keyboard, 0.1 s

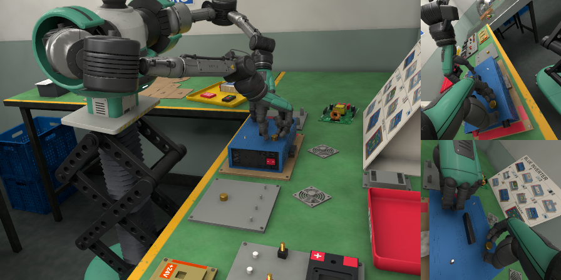R 137 402 909, -1 100 -1, 92 1 40, 27, tips 16 26 125, 23 67 125, 6 67 126, -10 40 66, -21 39 59. L 112 405 1068, 1 100 1, 19 -2 98, 27, tips 15 -25 124, 24 -68 125, 7 -68 125, -10 -40 66, -21 -39 59. Base. Camera 492, -3 41 91, 100 8 0

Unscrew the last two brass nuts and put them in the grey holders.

R> e11 x1 L> s1 e11 x1
